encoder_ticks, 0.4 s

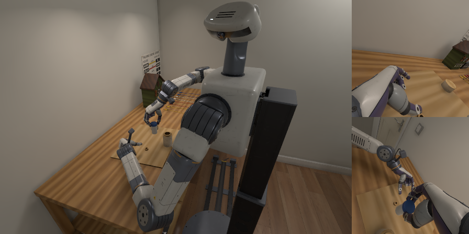R joints 77 43 -88 124 54 -60 42, 456 -42 195, 1 0 -100, 70 72 0, 29, tips 15 25 124, 24 68 125, 5 69 125, -10 41 57, -22 41 52. L joints 14 26 -31 98 49 -34 48, 554 41 80, 6 -84 -54, -100 -8 1, 52, tips 15 -1 125, 15 -92 125, 6 -43 74, -10 -40 66, -21 -39 59. Torso joints 814. Base. Camera -70 616 711, 43 -75 -50, -87 -49 -1
2923,2536,1046,3464,2663,1361,2525,29,15,25,124,24,68,125,5,69,125,-10,41,57,-22,41,52,2203,2344,1691,3166,2602,1665,2590,52,15,-1,125,15,-92,125,6,-43,74,-10,-40,66,-21,-39,59,814,0,0,2048

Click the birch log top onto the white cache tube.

2923,2714,1011,3492,2928,1512,2052,14,18,54,114,22,54,121,5,55,120,-10,42,56,-22,42,51,2335,2188,1614,3040,2523,1593,2588,51,14,-1,124,15,-92,125,6,-44,73,-10,-40,66,-21,-40,59,814,0,0,2048
